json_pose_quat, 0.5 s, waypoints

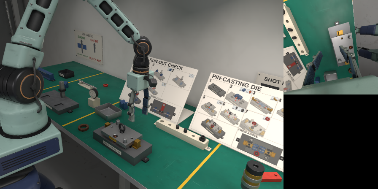R 431 -93 148, 0 0 -100, -99 -13 0, 72. Base. Camera -105 -682 601, 62 66 -42, 75 -67 5
{"arm": {"position": [0.431, -0.093, 0.148], "rotation": [0.000, 0.750, -0.661, -0.003], "gripper": 0.072}, "base": [0.000, 0.000, 0.000]}

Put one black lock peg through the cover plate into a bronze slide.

{"arm": {"position": [0.557, -0.138, 0.116], "rotation": [0.000, 0.750, -0.661, 0.002], "gripper": 0.024}}
